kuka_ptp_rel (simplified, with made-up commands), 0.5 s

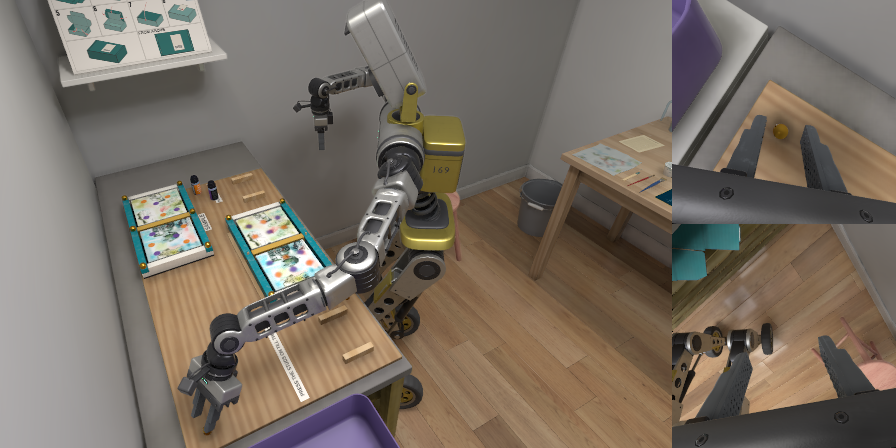R joints 74 79 -71 128 -91 94 39, 329 -310 133, 0 0 -100, 17 -99 0, 66. L joints 60 76 -67 48 -105 56 29, 427 742 67, 27 38 -88, 80 -59 0, 35. Torso joints 403. Base. Camera 100 1150 944, 9 -77 -63, -99 -11 -1

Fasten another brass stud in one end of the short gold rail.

R: PTP_REL {A1 -0.06, A2 -0.01, A3 -0.05, A4 0.00, A5 -0.08, A6 -0.07, A7 0.01}
L: PTP_REL {A1 1.47, A2 -0.54, A3 -5.04, A4 -1.22, A5 2.63, A6 -2.83, A7 0.05}
